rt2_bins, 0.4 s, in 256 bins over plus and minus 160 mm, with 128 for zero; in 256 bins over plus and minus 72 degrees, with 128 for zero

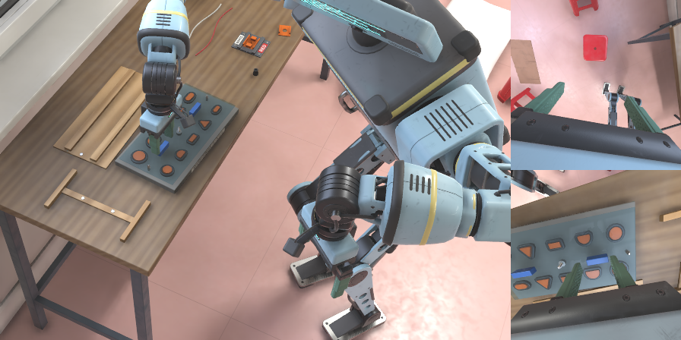R 507 -207 60, 0 0 -100, 80 61 0, 51. L 430 364 305, 0 0 -100, 0 -100 0, 110. Base. Camera 919 911 1456, -32 -53 -78, -89 44 7

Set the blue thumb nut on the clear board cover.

0 112 80 146 128 129 154 157 128 128 128 128 128 128 0 128 128 128
